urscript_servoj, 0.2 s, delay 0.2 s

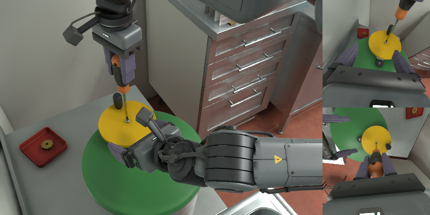R joints 130 2 -114 113 -54 29 12, 358 33 455, 0 -1 -100, 16 -99 0, 33. L joints 33 63 -46 117 -51 19 -135, 398 126 353, 2 -86 -52, -100 -3 1, 94. Torso joints 472. Base. Camera 619 501 920, -42 -53 -74, -78 62 0
servoj([2.2724, 0.0393, -1.9886, 1.9763, -0.9444, 0.5034, 0.2121]) # right
rq_move(166) # right
servoj([0.5784, 1.0943, -0.8115, 2.0451, -0.8855, 0.3255, -2.3623]) # left
rq_move(0) # left
set_torso([0.472])
set_base([0.000, 0.000, 0.0000])

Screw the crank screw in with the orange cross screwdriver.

servoj([2.3734, -0.0046, -2.0893, 1.9946, -0.7805, 0.5401, -0.6807]) # right
rq_move(251) # right
servoj([0.5776, 1.0935, -0.8123, 2.0438, -0.8852, 0.3249, -2.3638]) # left
